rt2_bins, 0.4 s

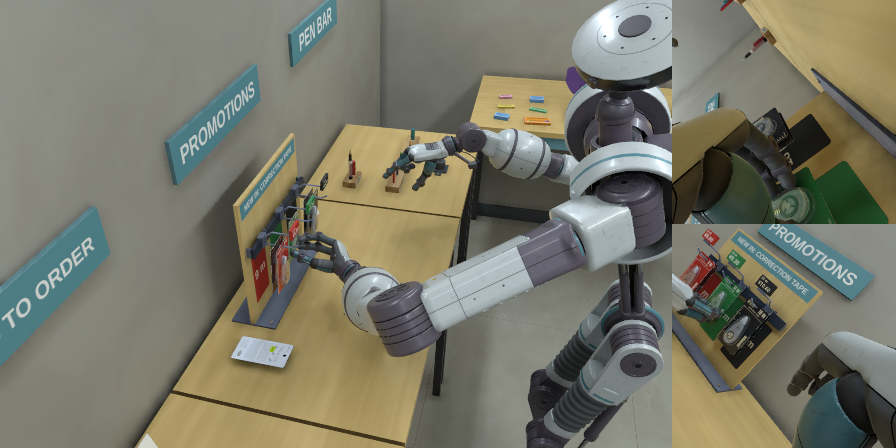R 582 -373 170, 55 11 -83, 72 45 53, 66, tips 22 -1 153, 21 116 155, 8 55 93. L 794 7 133, 100 0 10, 0 100 1, 33, tips 21 -31 154, 33 -84 155, 9 -85 155. Base. Camera 247 1332 1183, 26 -79 -56, -96 -29 -4

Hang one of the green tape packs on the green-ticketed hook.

0 128 128 128 128 128 128 113 128 128 128 128 128 128 128 128 128 128 128 128 128 128 128 171 128 131 128 128 125 128 128 125 128 128 128 128
